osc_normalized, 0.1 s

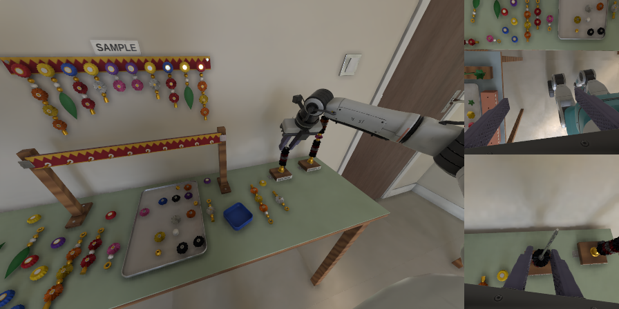R 577 -506 164, 47 -17 -87, -34 -94 0, 35. L 260 267 378, 0 0 -100, 0 -100 0, 128. Head -26 33. Camera 150 -38 510, 75 -36 -55, -43 -90 0

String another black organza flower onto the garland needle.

[0.000, 0.000, 0.000, 0.000, 0.000, 0.000, 0.35, 0.000, 0.000, 0.000, 0.000, 0.000, 0.000, -1.00, 0.000, 0.000]
